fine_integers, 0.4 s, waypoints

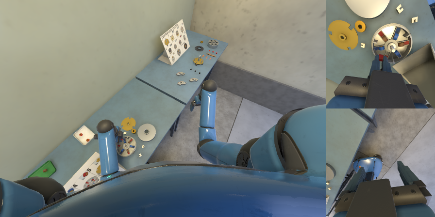R 474 -323 179, 0 0 -100, 0 -100 0, 94. L 366 235 108, 0 0 -100, -99 10 0, 11. Base. Camera 96 -11 895, 50 -8 -86, -17 -99 0
47446,-32349,17927,31411,1,35,9400,36617,23533,10756,-21016,23348,-68,1071,0,0,0

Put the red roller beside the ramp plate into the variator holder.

47472,-32362,17912,31407,0,41,9400,34199,24732,8236,-19469,24721,-18,22,-5,3,-6
